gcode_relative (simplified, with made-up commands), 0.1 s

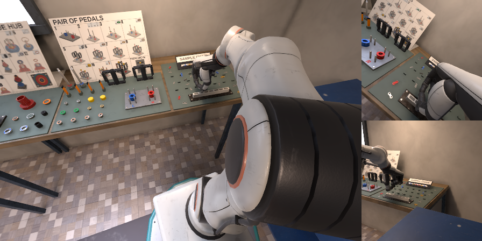R 517 -170 47, 3 5 -100, 100 -1 3, 0, tips 25 57 154, 27 74 156, 9 61 98, -14 57 87, -30 54 78. Base. Camera 11 110 510, 59 -21 -78, -36 -93 -1

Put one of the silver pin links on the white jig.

G91 G1 X-0.9 Y-11.7 Z-0.2 A0.1 B0.0 C-1.7 S0.0
M100 (thumb) -0.8 -5.5 1.2
M100 (index) -1.2 6.8 1.1
M100 (middle) -0.5 0.0 1.6
M100 (ring) 0.1 -0.6 2.4
M100 (little) -0.4 1.0 3.2
